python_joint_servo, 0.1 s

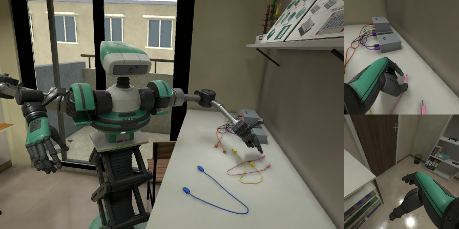R joints 63 117 -43 131 103 -47 53, 416 -336 215, 15 44 -88, 94 -34 -1, 96, tips 15 -12 123, 21 106 124, 4 106 125, -13 107 122, -28 104 102. L joints 82 86 -88 99 -141 95 -16, 438 632 50, 44 42 -79, 69 -72 0, 13, tips 15 -27 124, 15 -67 126, 7 -44 74, -10 -40 66, -21 -39 59. Torso joints 235. Base. Camera 1141 -395 568, -81 51 -29, 52 85 5
right.servo_j([1.097, 2.038, -0.754, 2.290, 1.796, -0.821, 0.932])
right.gripper.move(0.096)
right.move_thumb(0.015, -0.012, 0.123)
right.move_index(0.021, 0.106, 0.124)
right.move_middle(0.004, 0.106, 0.125)
right.move_ring(-0.013, 0.107, 0.122)
right.move_little(-0.028, 0.104, 0.102)
left.servo_j([1.436, 1.497, -1.534, 1.723, -2.459, 1.662, -0.281])
left.gripper.move(0.013)
left.move_thumb(0.015, -0.027, 0.124)
left.move_index(0.015, -0.067, 0.126)
left.move_middle(0.007, -0.044, 0.074)
left.move_ring(-0.010, -0.040, 0.066)
left.move_little(-0.021, -0.039, 0.059)
torso.move(0.235)
base.move(0.000, 0.000, 0.000)

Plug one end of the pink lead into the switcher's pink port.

right.servo_j([1.094, 2.036, -0.757, 2.290, 1.792, -0.818, 0.933])
left.servo_j([1.557, 1.410, -1.663, 1.608, -2.405, 1.745, -0.181])
left.move_index(0.015, -0.066, 0.126)
left.move_middle(0.007, -0.044, 0.075)
torso.move(0.236)
